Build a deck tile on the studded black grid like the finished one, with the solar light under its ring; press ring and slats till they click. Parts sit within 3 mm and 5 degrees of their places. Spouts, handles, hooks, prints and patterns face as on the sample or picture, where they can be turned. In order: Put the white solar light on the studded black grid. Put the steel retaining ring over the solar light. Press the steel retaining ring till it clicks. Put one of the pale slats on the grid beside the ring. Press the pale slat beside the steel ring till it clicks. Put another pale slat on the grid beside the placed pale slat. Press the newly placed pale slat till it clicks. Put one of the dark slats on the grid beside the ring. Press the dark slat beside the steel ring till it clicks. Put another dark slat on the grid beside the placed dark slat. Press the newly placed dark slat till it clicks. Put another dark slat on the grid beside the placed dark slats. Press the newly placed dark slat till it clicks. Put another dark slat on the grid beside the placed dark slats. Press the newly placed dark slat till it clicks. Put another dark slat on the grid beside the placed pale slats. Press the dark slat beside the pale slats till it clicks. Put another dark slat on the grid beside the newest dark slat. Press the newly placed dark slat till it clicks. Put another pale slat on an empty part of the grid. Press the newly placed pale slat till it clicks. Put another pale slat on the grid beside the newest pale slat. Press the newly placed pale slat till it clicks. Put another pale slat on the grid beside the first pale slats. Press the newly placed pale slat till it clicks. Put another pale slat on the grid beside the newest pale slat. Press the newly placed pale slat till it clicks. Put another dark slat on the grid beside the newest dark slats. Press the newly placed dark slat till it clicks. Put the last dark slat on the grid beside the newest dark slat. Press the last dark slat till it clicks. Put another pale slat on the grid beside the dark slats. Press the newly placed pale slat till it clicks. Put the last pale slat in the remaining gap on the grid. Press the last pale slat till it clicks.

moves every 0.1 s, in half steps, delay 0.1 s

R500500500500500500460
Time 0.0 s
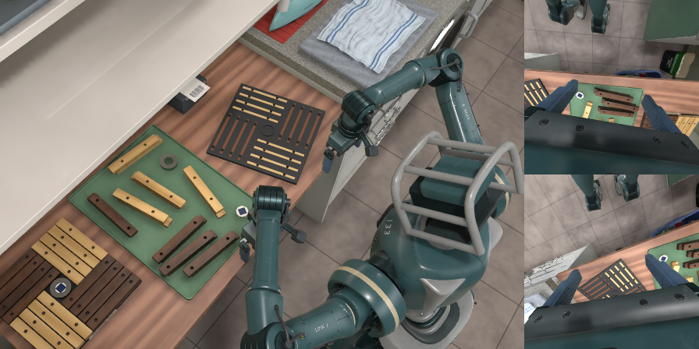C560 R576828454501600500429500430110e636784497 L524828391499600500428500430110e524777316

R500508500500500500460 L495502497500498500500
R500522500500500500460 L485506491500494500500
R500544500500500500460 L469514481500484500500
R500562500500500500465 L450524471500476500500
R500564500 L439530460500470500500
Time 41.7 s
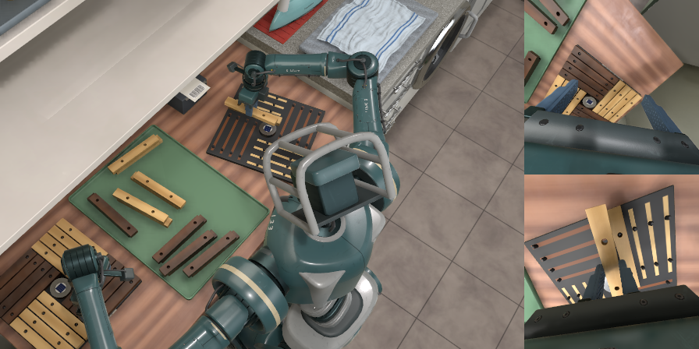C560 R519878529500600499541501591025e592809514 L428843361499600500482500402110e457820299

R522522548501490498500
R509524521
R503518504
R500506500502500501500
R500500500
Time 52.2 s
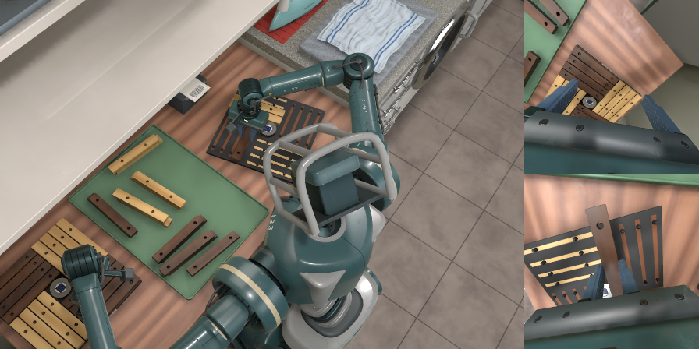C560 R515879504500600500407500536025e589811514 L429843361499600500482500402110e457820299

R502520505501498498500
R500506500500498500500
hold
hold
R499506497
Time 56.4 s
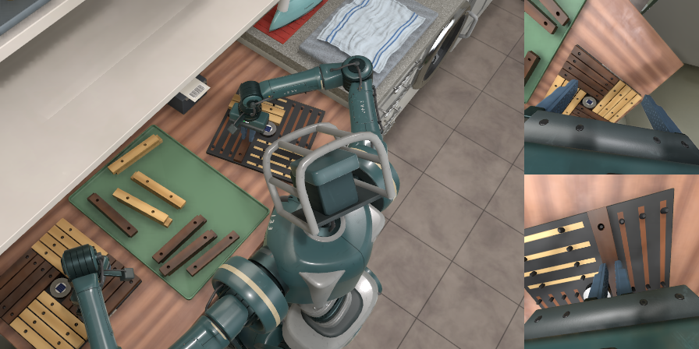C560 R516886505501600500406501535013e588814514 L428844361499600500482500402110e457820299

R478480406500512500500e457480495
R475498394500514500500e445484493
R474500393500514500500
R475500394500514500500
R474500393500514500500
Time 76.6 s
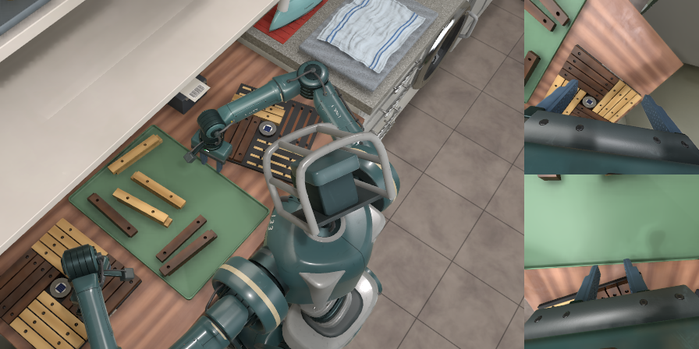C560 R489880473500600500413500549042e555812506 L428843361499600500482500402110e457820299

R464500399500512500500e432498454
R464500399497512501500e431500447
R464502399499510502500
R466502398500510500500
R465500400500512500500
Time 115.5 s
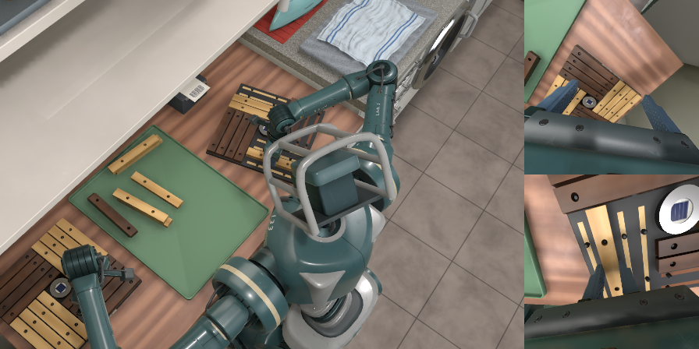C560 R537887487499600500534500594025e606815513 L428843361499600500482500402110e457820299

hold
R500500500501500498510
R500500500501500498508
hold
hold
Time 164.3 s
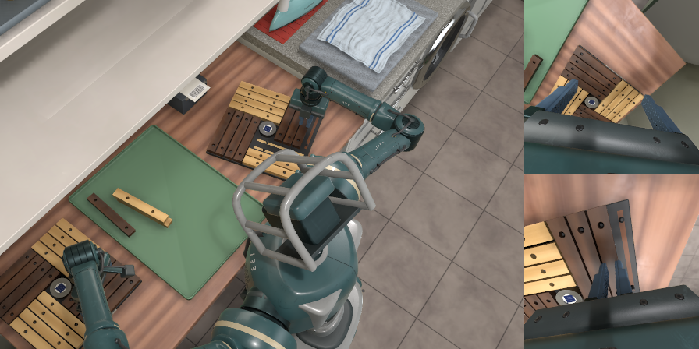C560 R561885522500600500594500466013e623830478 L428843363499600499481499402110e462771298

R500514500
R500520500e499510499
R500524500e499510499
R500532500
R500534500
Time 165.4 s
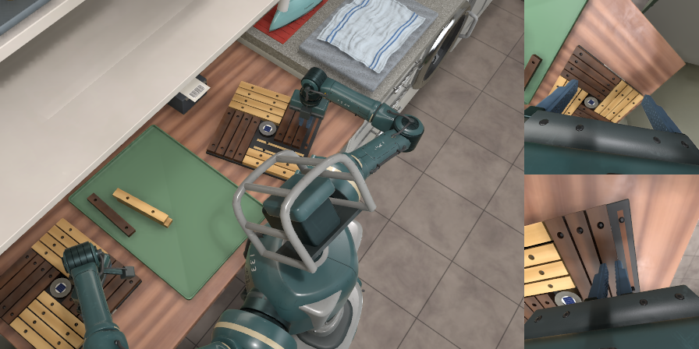C560 R561886522501600500594499466013e622831479 L429844363499600500481499402110e462771298

R456454473501490501529
R429458460501482501500e471492533
R410482450500478500500e456492547
R400498443500476500500
R400500440500476500500
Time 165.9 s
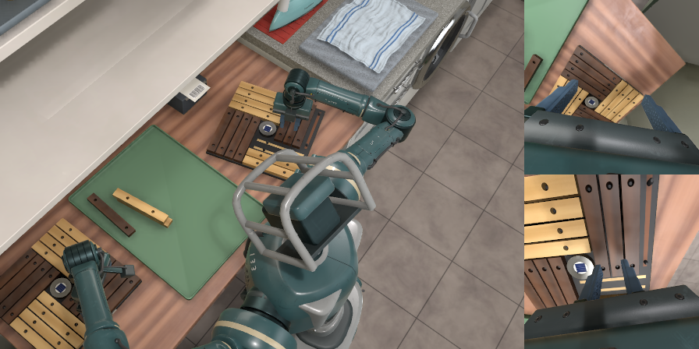C560 R545880513500600500598500479037e617829485 L428843363499600499481499402110e462771298

R400500440499476501500
R397500440499476501500
R399500442499476501500
R399500442500474500500
R401500442500476500500
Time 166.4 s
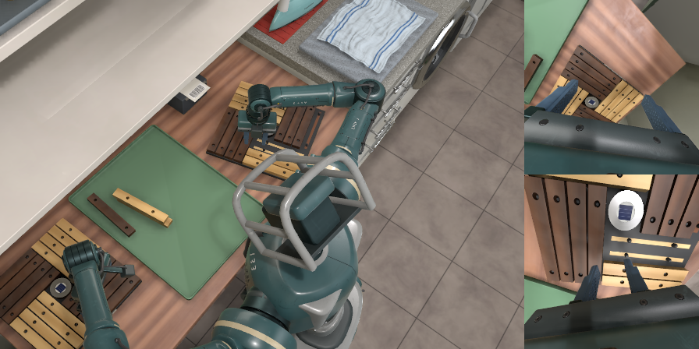C560 R519880497500600500600500501042e597821500 L428843363499600499481499402110e462771298

R399500442500476500500
R399500442499476501500e379468520
R400500440499476501500e377468509
R400498443500476503500e377474497
R399498442501476501500e380480489
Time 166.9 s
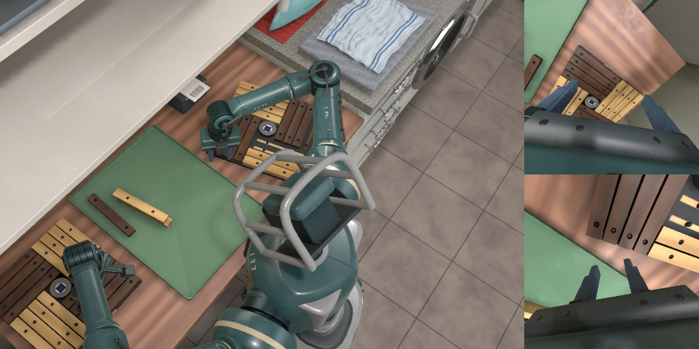C560 R492880481501600500597499523042e565813507 L429843363499600499481499402110e462771298

R400498440500476500500e382484479
R400500440499474501500e389492472
R401500442499474501500e391494463
R401500442501476501500
R399498442501476501500
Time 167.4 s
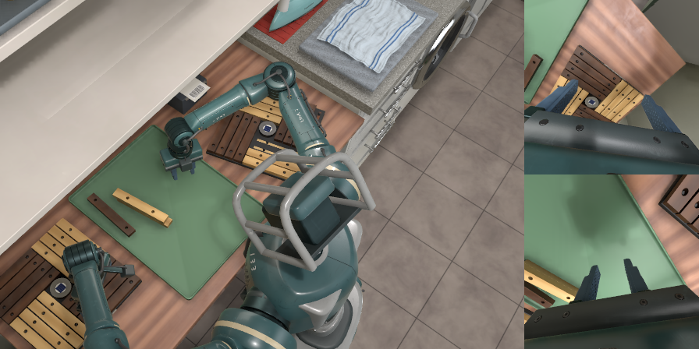C560 R466880466501600500590499544042e534809501 L429843363499600499480499402110e462771298

R399500442499476501500
R400500443499476501500
R400500443501476501500
R400500443501476501500
R401500442500476500500
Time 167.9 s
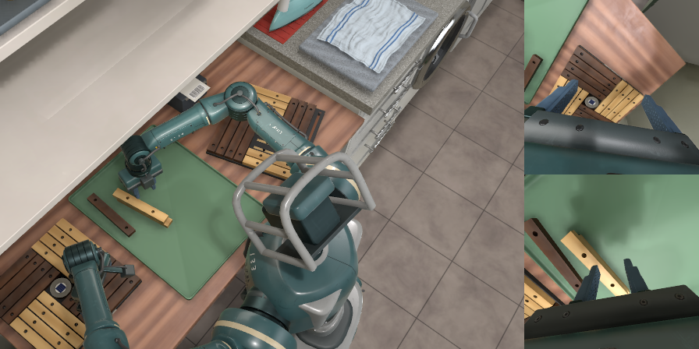C560 R440880450501600500578499563042e509811484 L428843363499600499481499402110e462771298

R404504445499476501500
R412510451500478503500
R440520468501486501500
R471528486501494501500
R490520501501498501500
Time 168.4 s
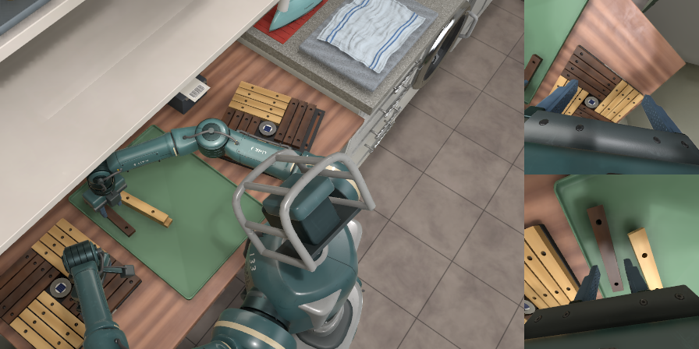C560 R419883437501600500566500575042e491817459 L428843363499600499481499402110e462771298

R496508504
hold
hold
R500510500
R500522500
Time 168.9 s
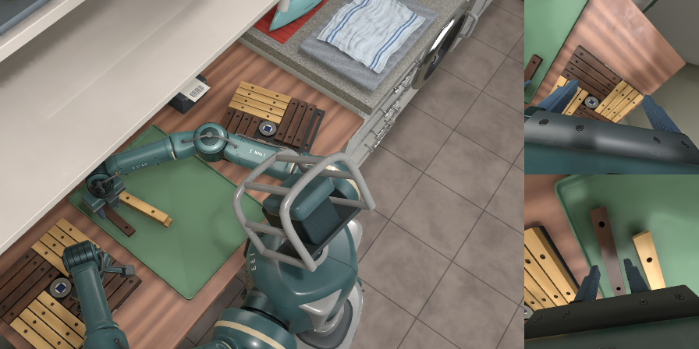C560 R419885438500600500565500576042e490819457 L428843363499600499481499402110e462771298

R500528500500498500500
R500524500
R500514500
R500508500
hold
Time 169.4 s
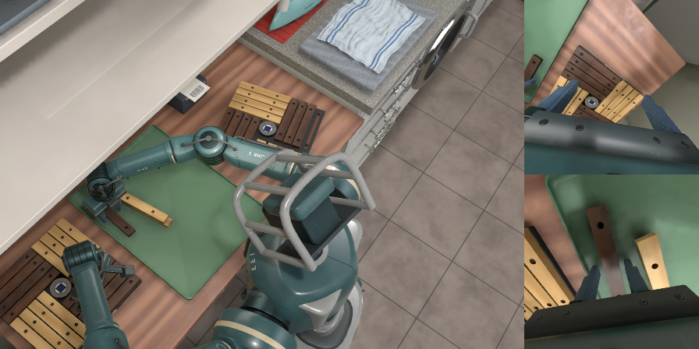C560 R419890438500600500565500576042e490822456 L428843363499600499481499402110e462771298

hold
R500500500500500500460
R500500500500500500460
R500500500500500500462
hold
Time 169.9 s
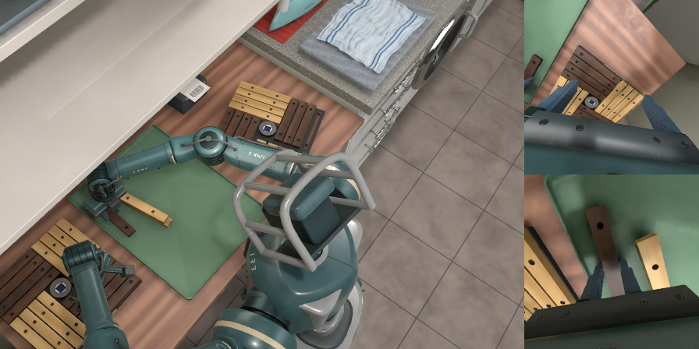C560 R419890438500600500565500576026e490822456 L428843363499600499481499402110e462771298

hold
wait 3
R500484500
R501468501
R511448509500504500500
R526440519500508500500
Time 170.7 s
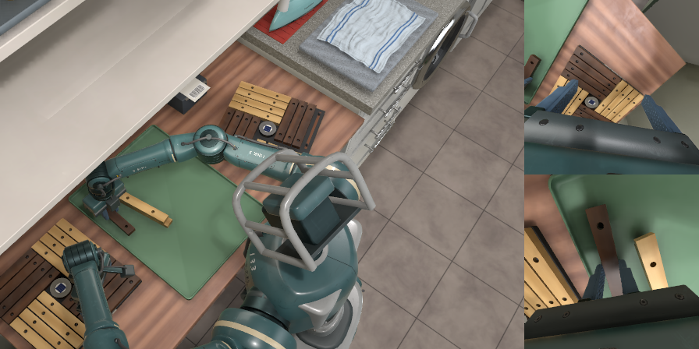C560 R419887438500600500565500576025e490820457 L428843363499600499481499402110e462771298

R551452540500514500500
R573474558500518500500
R587490569499522499500
R591498571499522499500e575478592
R594502574499524499500
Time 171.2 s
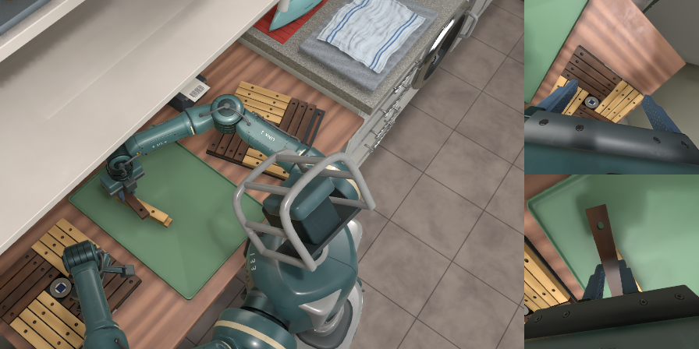C560 R433877449499600500574500567025e502812477 L428843363499600499480499402110e462771298

R593500572499524499500
R594500574499524499500
R592502572500524497500
R591502571501524499500
R591500571501522499500
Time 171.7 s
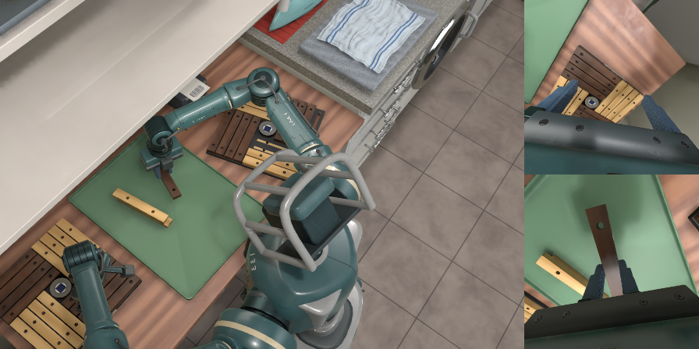C560 R457877468500600500587500550025e526809497 L428843363499600499481499402110e462771298

R594500568500522500500
R596502567499524499500
R596502564499524499500e611506522
R597500563501524499500e611508513
R599500561501522499500e609516505
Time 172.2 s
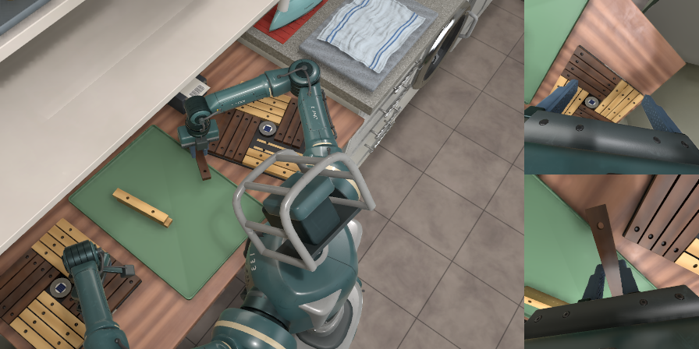C560 R482878486500600500595500530025e554811506 L428843363499600499481499402110e462771298

R600500557499522499500e612522496
R602500556499524499500
R606500551501524499500
R607500547501524499500
R608500544500524500500
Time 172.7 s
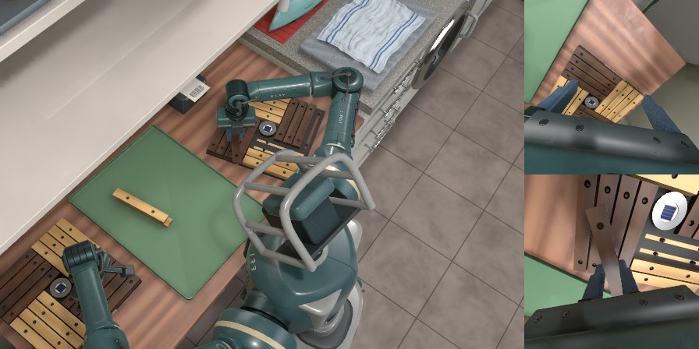C560 R509878501500600500600500509025e584817505 L428843363499600499481499402110e462771298

R609500540500524500500
R609500535500524500500
R611502533500524497500
R611502530500522497500e578536435
R612500529500522500500
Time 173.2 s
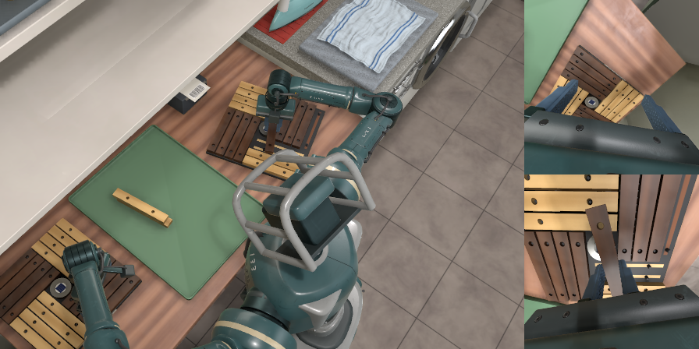C560 R537877511500600500599500487025e610827491 L429843363499600499481499402110e462771298

R611502528500524500500
R605506527500522497500e551516438
R590512525500518497500e537516449
R559522516500512500500
R527526508500506500500
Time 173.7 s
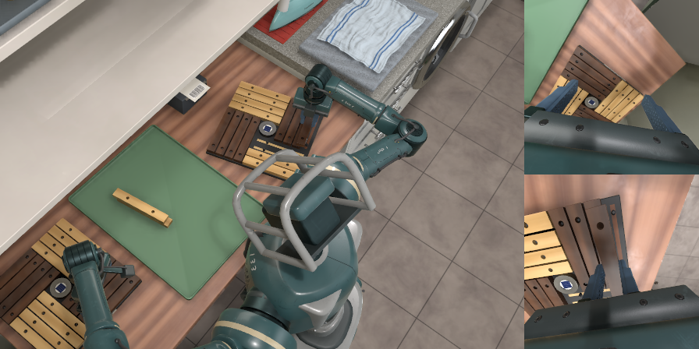C560 R565879518500600500595500468025e625833474 L429843363499600499481499402110e462771298

R507518502
hold
R500500500
hold
hold
R500504500
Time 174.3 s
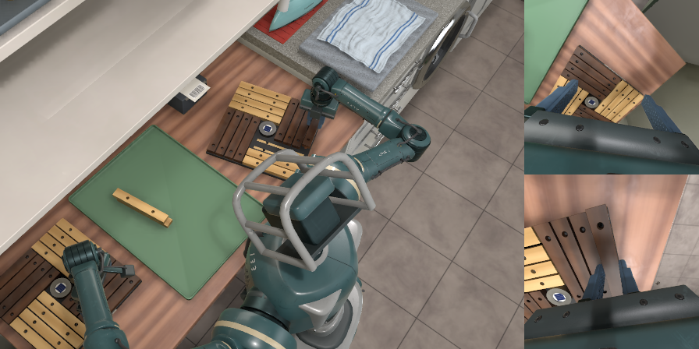C560 R569882519500600500594500466025e627834472 L428843363499600499481499402110e462771298

R499510501
R499514501
R497516500
R500514500
R500510500
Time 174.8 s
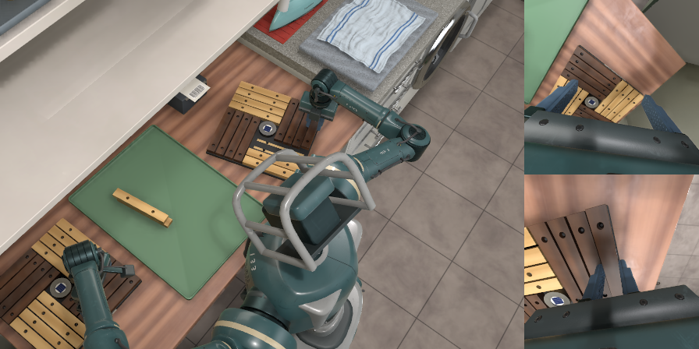C560 R568885519500600500594500466025e627833472 L428843363499600499481499402110e462771298

R500506500
hold
hold
R500500500500500500510
R500500500500500500508
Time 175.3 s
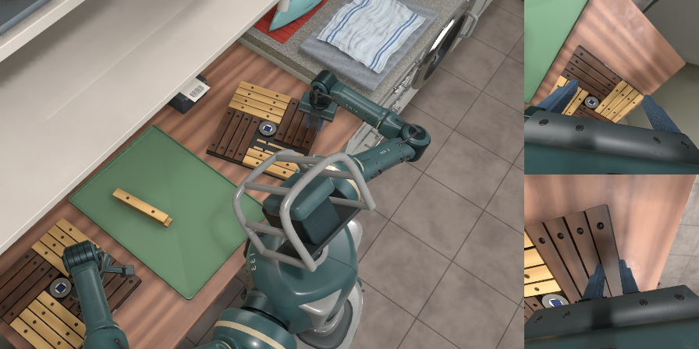C560 R568886520500600500594500466026e627833472 L428843363499600499481499402110e462771298

hold
hold
R500498500
R500494500
R500492500500500500480
hold
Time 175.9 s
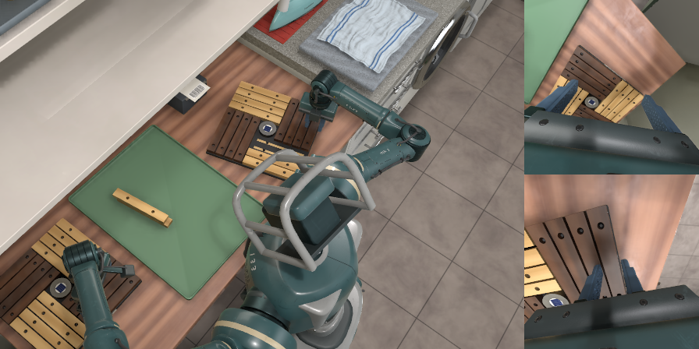C560 R568886520500600500594500466033e627833472 L428843363499600499481499402110e462771298

hold
hold
R500504500
R500510500
R500516500e499508499
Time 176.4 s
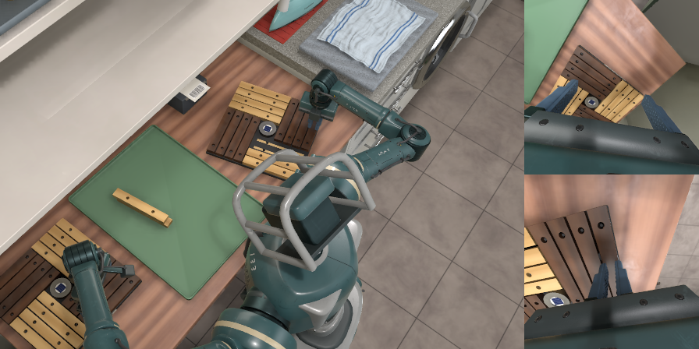C560 R568886519500600500594500466013e627833472 L428843363499600499481499402110e462771298

R500520500
R500528500
R500534500
R500536500
hold
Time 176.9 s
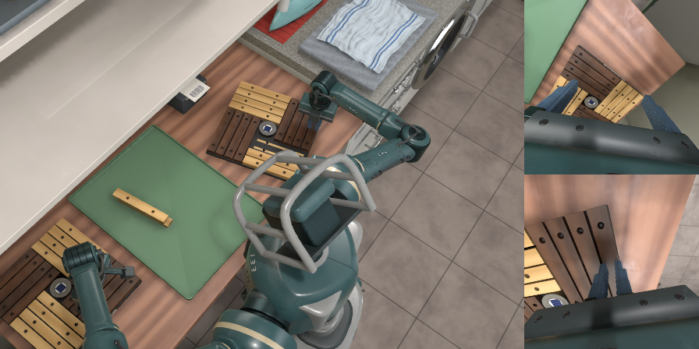C560 R568886519500600501594500466013e627834472 L429843362499600500480500402110e462770298

hold
R500520500
R497502500499498501503
R479476495500494500500e493502510
R452454487500488500526
R424460478500480500500
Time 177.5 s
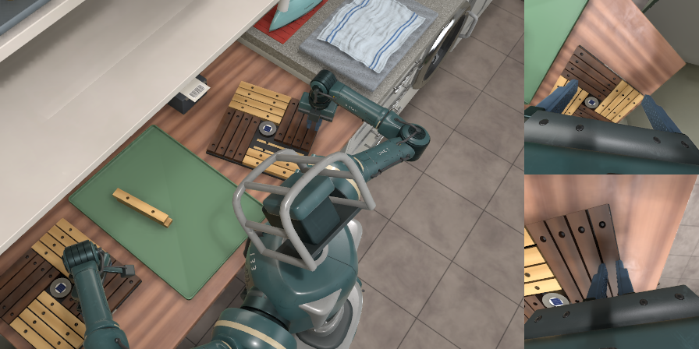C560 R567885519500600500595500467016e626834473 L429843363499600499481499402110e462771298

R403484473500474500500
R392498470500470500500e444480566
R391498471500470500500e433478569
R391498468501470501500
R391500468500470503500
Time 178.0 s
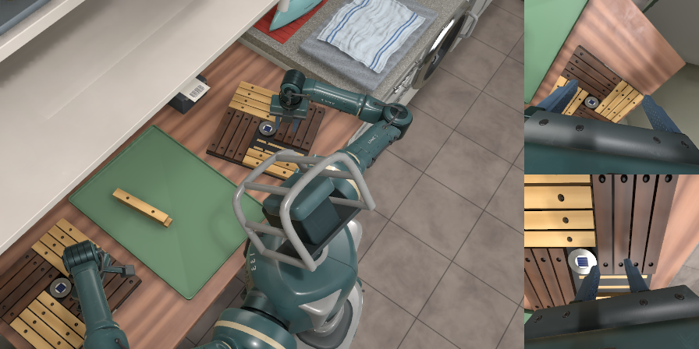C560 R542880512501600500599499490042e613829488 L429843363499600499481499402110e462771298

R394502463499470501500
R394500460500468500500
R397500454500468500500
R397498451499470501500
R400500446499470501500
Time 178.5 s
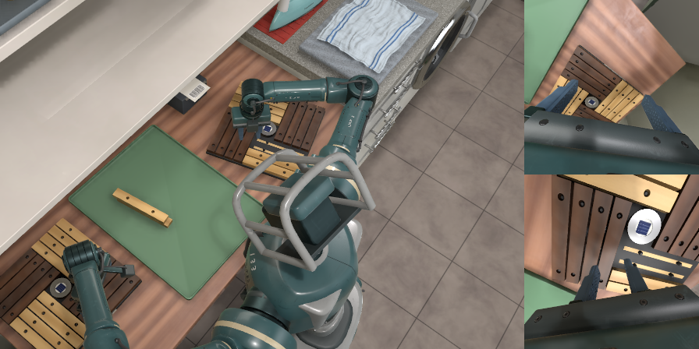C560 R514880502501600500598499518042e589819503 L428843363499600499481499402110e462771298

R401498445501470501500e393466518
R406500440501470501500e389468508
R406498438501468501500e390470499
R409500432499468501500
R410498431499470501500
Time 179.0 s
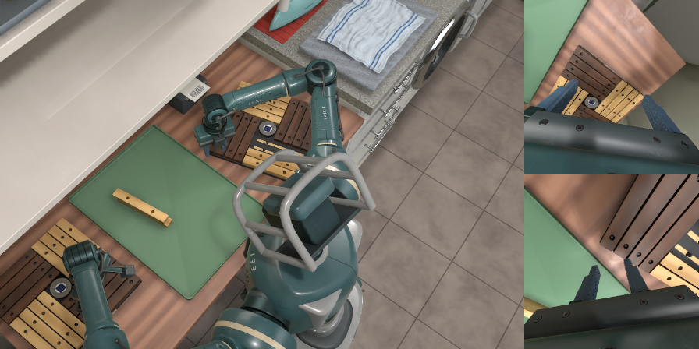C560 R489880487501600501589499545042e560811507 L429843363499600499481499402110e462771298

R412500426500470500500
R413500425500470500500
R416500425499470501500
R416500425500470503500
R416500425501470501500e407498448
